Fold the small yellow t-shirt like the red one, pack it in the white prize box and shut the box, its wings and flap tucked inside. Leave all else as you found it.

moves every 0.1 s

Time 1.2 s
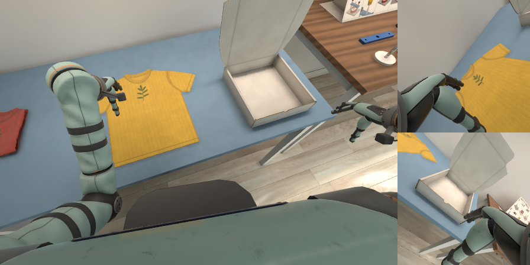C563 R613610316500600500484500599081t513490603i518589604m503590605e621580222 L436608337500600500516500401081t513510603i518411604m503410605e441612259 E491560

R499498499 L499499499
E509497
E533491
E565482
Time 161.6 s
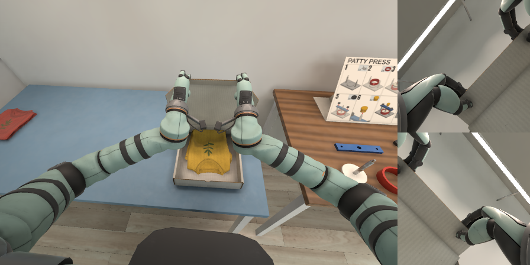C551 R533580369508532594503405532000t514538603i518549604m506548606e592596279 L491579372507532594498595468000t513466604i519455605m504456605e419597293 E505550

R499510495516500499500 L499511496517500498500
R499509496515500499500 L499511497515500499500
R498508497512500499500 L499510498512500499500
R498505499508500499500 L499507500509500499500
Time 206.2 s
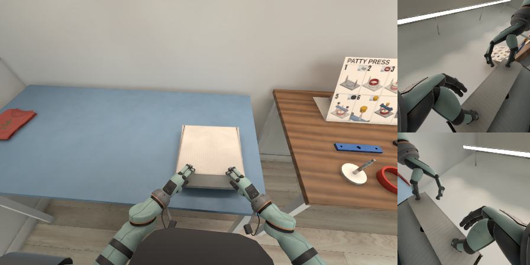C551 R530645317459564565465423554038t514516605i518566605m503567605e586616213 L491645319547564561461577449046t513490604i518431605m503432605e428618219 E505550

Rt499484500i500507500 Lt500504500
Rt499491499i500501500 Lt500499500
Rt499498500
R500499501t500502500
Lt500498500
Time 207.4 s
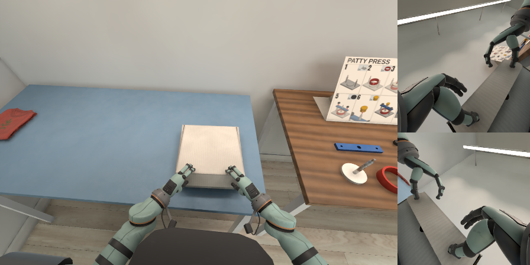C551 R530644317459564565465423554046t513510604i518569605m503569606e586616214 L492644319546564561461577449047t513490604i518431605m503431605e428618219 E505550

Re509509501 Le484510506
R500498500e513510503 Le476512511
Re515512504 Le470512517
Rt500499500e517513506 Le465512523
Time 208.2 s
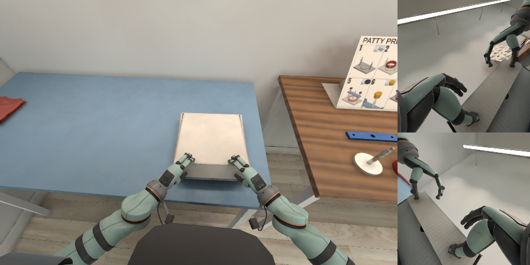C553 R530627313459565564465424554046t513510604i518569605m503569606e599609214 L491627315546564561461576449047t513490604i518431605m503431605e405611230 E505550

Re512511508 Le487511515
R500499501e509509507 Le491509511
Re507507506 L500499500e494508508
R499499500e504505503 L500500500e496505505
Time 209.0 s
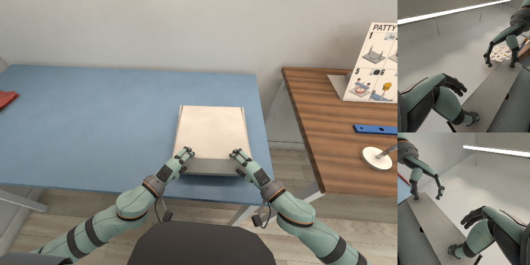C554 R529620311459564565465423554047t513509604i518569605m503569606e604606215 L491620312546564561461577449047t513490604i518431605m503431605e399608234 E505550

R500500499499501500500 L499492498498500501500t500499500i500501500
R500500499498501499500t500499500i500501500m500501500 L498485497497500502500t500497500i500503500m500503500
R499500500497500498500 L497479497495499504500t500495500m500502500
R499500500497500498500t500498500m500502500 L497475497493498505500t501485498i500509499m500505499
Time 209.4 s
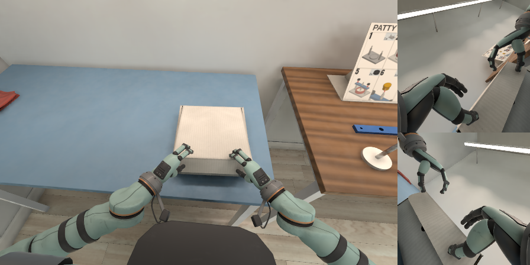C554 R529620311460567563464425556048t513509604i518570605m503569606e606606217 L490614312544568558459573445043t513488604i518433605m503433605e395605241 E505550

R499500500496500498500i500501500 L498479499492499506500t500496500i500504500m500504500
R499500500495500497500t500498500i500502500m500502500 L500486502492499506500t500491499i500507499m500504499
R499499500495500497500 L503493512492498505500t499502501i500501501m500501501
R499499501496500498500i500502500m500502500 L506497524493497505500t499498500i500504500m500504500
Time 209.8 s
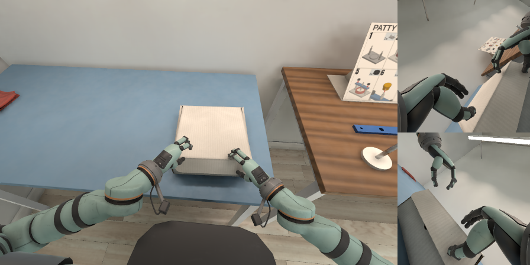C554 R529621311464573558462431562051t513507604i518571605m503571606e610603223 L490609315535579550455561435029t513480604i518440605m503437605e394603253 E505550

R499499501496500498500t500499500 L509499537494497504500e515497542
R499499501496500497500t500498500i500501500 L511500545495498504500t500497500i500505500m500505500e517493546
R499499502496500497500i500501500e508493518 L512500548495498504500t500497500i500504500m500505500e520492545
R499499502496500497500i500501500m500501500 L512500548495497503500t500497500i500504500m500505500e521491541
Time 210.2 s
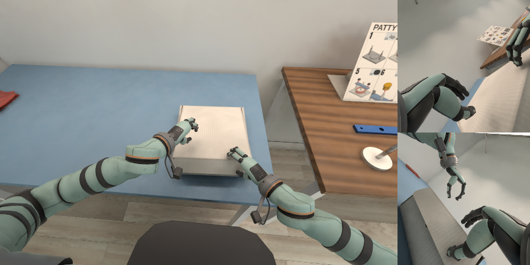C554 R528621311466577554459436565054t513506604i518572605m503572606e612600229 L494609332529585545454553429023t513478604i518444605m503442605e402600272 E505550

R499498501496500498500i500501500 L511501544496497503500t500497500m500504500
R499498500497499498500t499498500i500502500m500502500 L511503539497497502500t501493499i500505499m500502499
R498499499497499498500i500501500 L511506536498498501500t500500501i500501500m500502500
R498499500497500498500i500502500 L510508536499498501500t500497500i500502500m500503500
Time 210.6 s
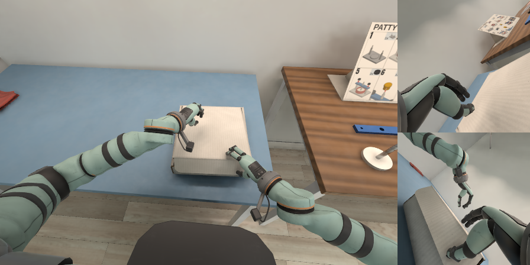C554 R528621311469581549457442569057t513504604i518574605m503574606e614598234 L500612352524588541455547424015t513474604i518448605m503446605e411597284 E505550

R499499501497500498500i500501500 L510510536499497501500t500494498i500504499m500503499
R499499501497500498500t500499500m500501500 L511511536498497500500t500498500i500501500m500501500e522492519
R499499501497500498500i500501500 L511512536498498500500t500496499i500502500m500501500e522490520
R499499500497500498500m500502500 L510512537499498501500t501487496i499507498m500504499e524490519
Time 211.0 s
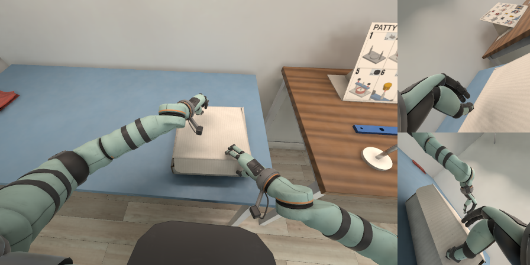C554 R528622312471584545455446572059t513503604i518575605m503575606e615597238 L504618368522590539457544421009t513471604i518450605m503448605e420593293 E505550

R499499500497500498500 L510511538500498501500t500501500i500500501m500500501
R499499500497500498500t500499500i500501500 L510510540t501491497i500506498m500503499
R499499500497500498500 L510510540500499500500t499506503i501497502m500500501
R498498500i500501500 L509511538t500497499i500503499m500502499
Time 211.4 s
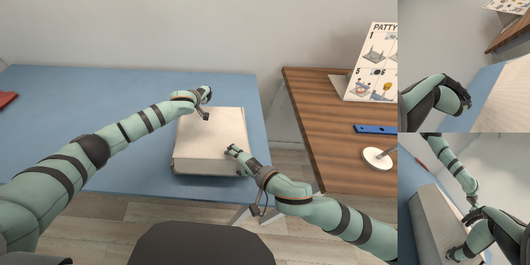C554 R528622312474587542454451574061t513503605i518576605m503576606e615596241 L509623386520590538458543420002t513466603i518453605m503451605e433587301 E505550

R498498500499500499500 L507514527501499500500t499506502i500496501m500500501
R499499499498500499500 L504517516
L501518507i500497501m500499501
L499516502
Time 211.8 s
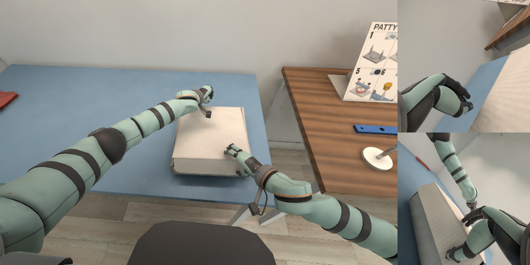C554 R527622312475588540453453575061t513502605i518576605m503576606e615596242 L511630393520590539459544420007t512470604i518450605m503451605e443585304 E505550

L498510499
hold
hold
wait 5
L499499498
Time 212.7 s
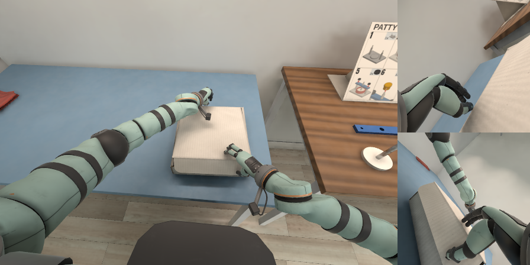C554 R527622312475588540453453575061t513502605i518576605m503576606e615596242 L511632393520590539459544420008t512471604i518450605m503450605e445585303 E505550

L499499496
L499499495
R498498498 L498499495
L498500494
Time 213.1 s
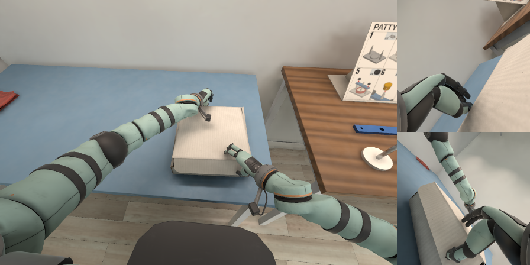C554 R527622312475588540453453575061t513502605i518576605m503576606e615596242 L510633392520590539459544420007t512470604i518450605m503450605e444587302 E505550

L498500493
R500498499 L499500493t501502501
R500497500 L499499494t501503501
R500496500 L499499494
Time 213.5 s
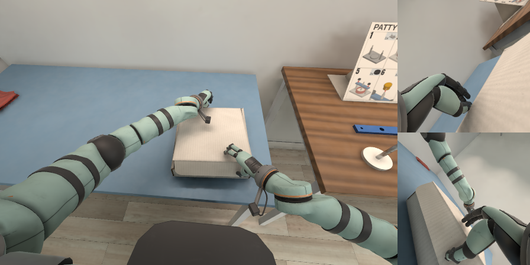C554 R527621312475588540453453575063t513501604i518576605m503576606e615596243 L510633389520590539459544420006t512468604i518450605m503450605e442589301 E505550

R499495500 L499500494t501505501
R499494500
R499495499t499502500 L499500497t502506502
R499497499t499503500 Lt502506502
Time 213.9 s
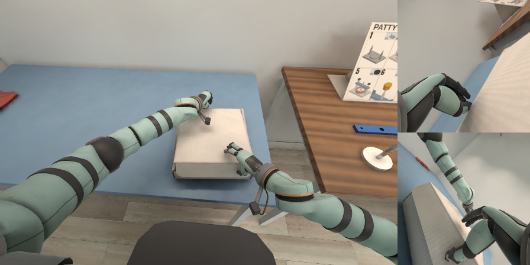C554 R527620312475588540453453575063t513501604i518576605m503576606e615595243 L510633388520590539459544420006t512469604i518450605m503450605e441589301 E505550

Lt502506502
L500500498t502506501
Lt502507501
hold
L500500497
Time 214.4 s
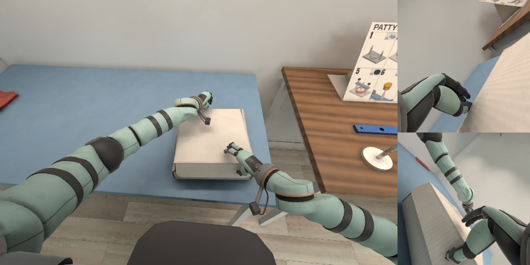C554 R527620312475588540453453575062t513502604i518576605m503576606e615595243 L510633388520590539459544420007t512470604i518450605m503450605e441589301 E505550

L500500496t502507501
R499500500 L499500495t502507501
Rt499503501 L499500495
R499498500 L499500494t502507501
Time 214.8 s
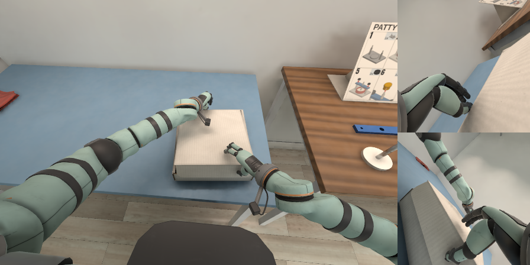C554 R527620312475588540453453575064t513500604i518576605m503576606e615595243 L510633387520590539459544420008t512471604i518450605m503450605e440590300 E505550

R499497500 L499500494
R499495500t500505501 L499500495
R499494500t500506501 L499500496
R499494500t500507501 L499501497
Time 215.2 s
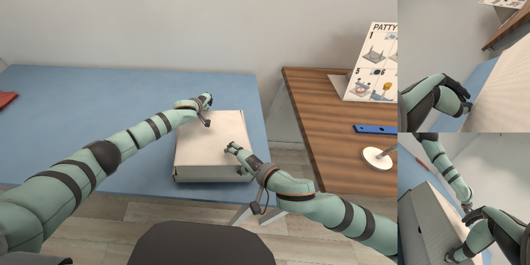C554 R527618312475588540453453575065t513499605i518576605m503576606e615595244 L510632385520590539459544420008t513471604i518450605m503450605e439591299 E505550

R499495500t500508500 L499501497t502507502e500499500
R499496500 Le500499500
R499496500t499508500
hold
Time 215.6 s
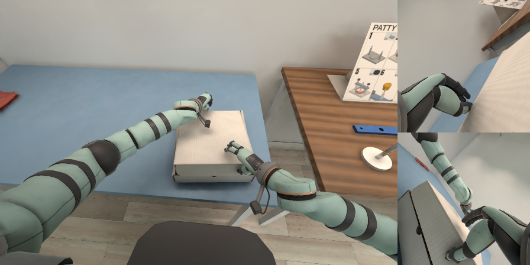C554 R527617312475588540453453575062t513502605i518576605m503576606e615594244 L510633385520590539459544420008t513471605i518450605m503450605e438591300 E505550

hold
Lt502508501
Rt500507500
hold
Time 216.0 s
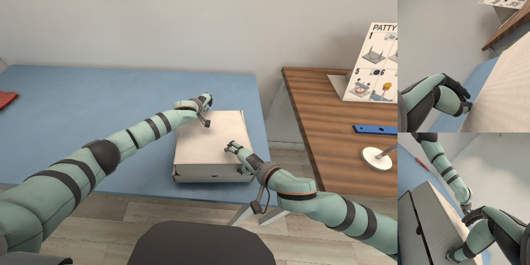C554 R527617312475588540453453575062t513502604i518576605m503576606e615594244 L510633385520590539459544420008t513470604i518450605m503450605e438591300 E505550

R499499501
R499500502 L499502498
R498500502 L499502497
R498500502
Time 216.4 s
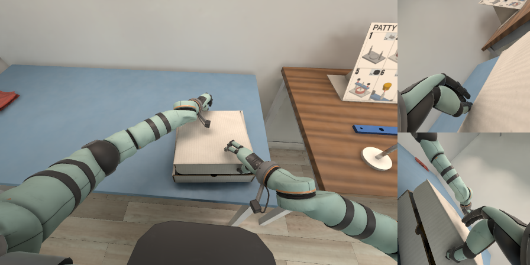C554 R527618313475588540453453575061t513503604i518576605m503576606e615594245 L510633385520590539459544420007t513470604i518450605m503450605e438591299 E505550

R499500503t499505500 L499502497
R499500503 Lt502509502
L499502497
Lt503510502
Lt503511502
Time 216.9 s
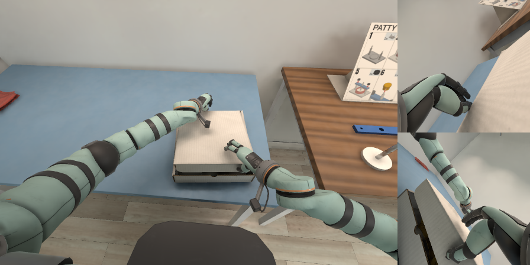C554 R527618313475588540453453575061t513502604i518576605m503576606e615594245 L510633385520590539459544420006t513469604i518450605m503450605e438591299 E505550

Rt499505501
R498500500 Lt502512502
R498501500
R499503500
R499504500 Lt503513502
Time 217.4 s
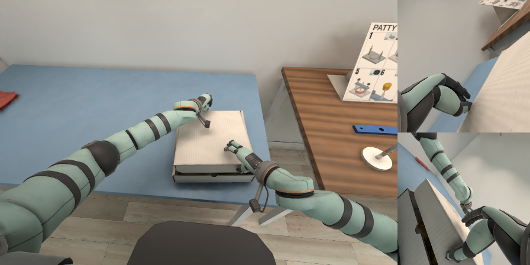C554 R527619313475588540453453575062t513502605i518576605m503576606e615595245 L510633385520590539459544420007t513469604i518450605m503450605e438591299 E505550

R499506500 Lt503513501
R499507499
R499507499 Lt502513501
R499507499
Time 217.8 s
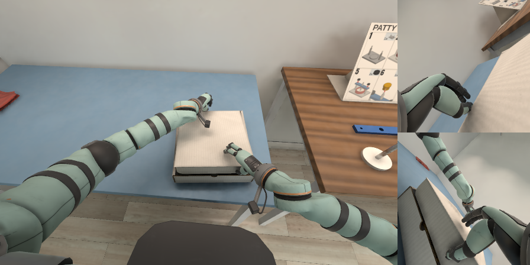C554 R527622313475588540454453575061t513503605i518576605m503576606e614596243 L510632385520590539459544420008t513471604i518450605m503450605e438591299 E505550

R499506499t499504500
R499505500 Lt502513502
R499503500
Rt499502500
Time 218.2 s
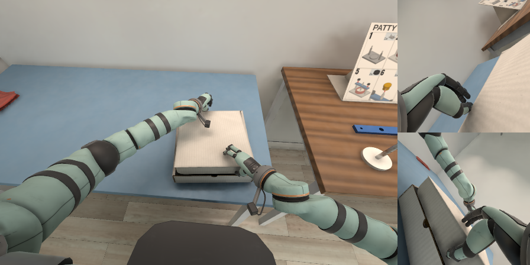C554 R527624313475588540454453575060t513504605i518576605m503576606e614597242 L510632385520590539459543420008t513471604i518450605m503450605e438591299 E505550

Lt502513503
Rt499501500
hold
R500501500
R500502500500498499500t499501500 Lt502511501
R501503500500496499500t499500500i500501500m500501500
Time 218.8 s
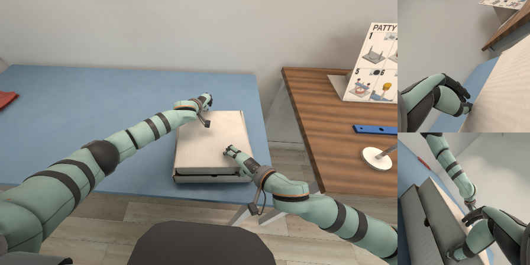C554 R527624313475588540452453574061t513503605i518577605m503576606e614596243 L510632385520590539459543420010t513472605i518450605m503450605e438591300 E505550

R501504500499494499500 L500503498t502510501
R501504500497494498500t497497500i500502500m500503500 L500502498
R502503499495496497500t497496500i500503500m500503500 L500502499
R502503498493498495500t496497500m500503500 L500501500
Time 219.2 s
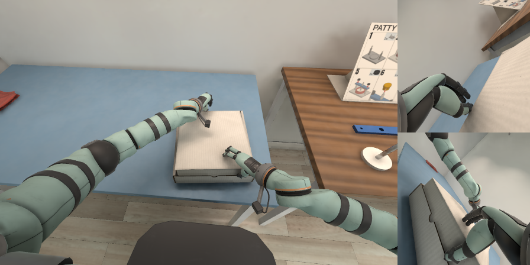C554 R528626312475591533446459573068t513499605i518580605m503580605e617592246 L510632385520590539459543420011t513473605i518450605m503450605e438591300 E505550

R501503497492500493500t496495500i500505500m500505500 L500500500t502509501
R501504496491500493500i500505500m500505500e501489520 L500500500t501507501
R501504496490500493500t501495499i500506499m500506499
R501505496490500493500i500505499m500504499 L499500499t501504501
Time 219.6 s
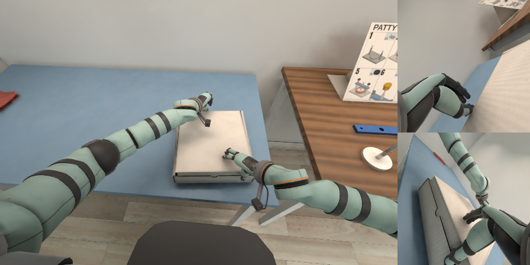C554 R529628311484596522443473577078t510495605i518586605m503586605e617588254 L510632385520590539459543420013t513476605i518450605m503450605e438591300 E505550

R500505497491500494500t502498500m500503500 Lt501503500
R499505498493500494500i500501500 Lt501501500
R498505499495500495500i500498501m500499501
R499504500496500497500i500497501 Lt500501500
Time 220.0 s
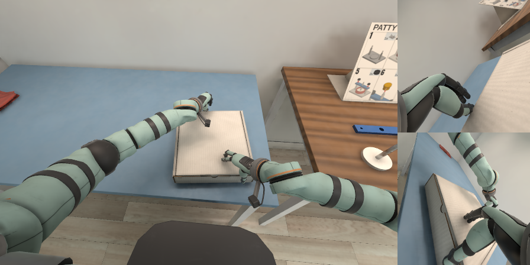C554 R529631310492599511441486580081t512493604i518588605m503589605e616586259 L510632385520590539459544420012t514475605i518450605m503450605e438591299 E505550

Ri500497501m501497501 Lt500499500
Rm500496500
Lt499499500
Rm500495500 Lt499499500
Ri500499500m500495501
R499500499 Lt499499500
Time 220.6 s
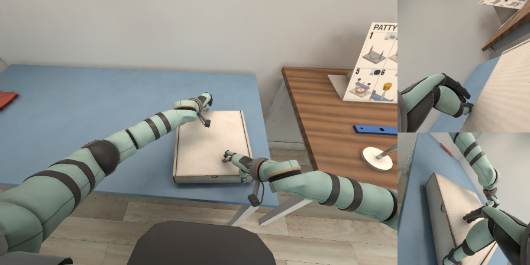C554 R529632310493599510441487580081t512493604i518586605m503588604e616586260 L510632385520590539459544420010t513473605i518450605m503450605e438591299 E505550

R499501499i500499500m500495501
Lt500499500
Rm500495501
hold
Rm500494501
Ri500501500 Lt500501500i500499500m500499500
R500498499 L500496500
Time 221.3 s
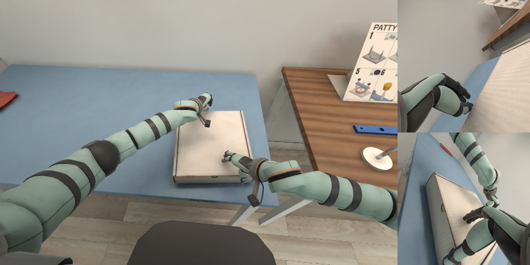C554 R529632310493599510441487580081t512493604i518586605m503587605e615586260 L510632385520590539459544420009t513472605i518450605m503450605e438591299 E505550

R500495499t500499500i500501500m501495501 L500493499t500502500i500498500m500498500
R499491499m501497501 L499490499t500502500i500497500m500497500
R499487500i500501500m500503500 L498488499i500498500m500498500
R500486500m500505500 L498486499t500504500i500496500m500496500
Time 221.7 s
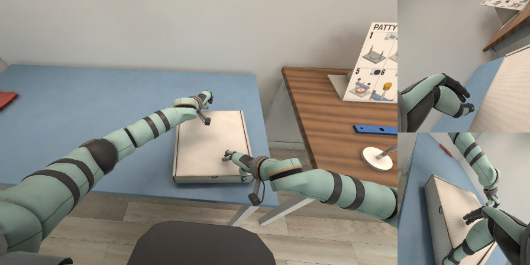C554 R529629310493599510441488580080t512492604i518587605m504582606e616585261 L510629385520590539459544420014t512474605i518448605m503448605e437590300 E505550

R500486500t501499500m499505499 L498485499t500502500i500498500m500499500
R501486500501501501500 L497485498500499500500t500505500i500495500m500495500
R502486501502503501500m500502500 L495486497t500501500i500499500m500499500
R504486502503505501500m500501500 L492486495500499500500t500506500i500494500m500494500
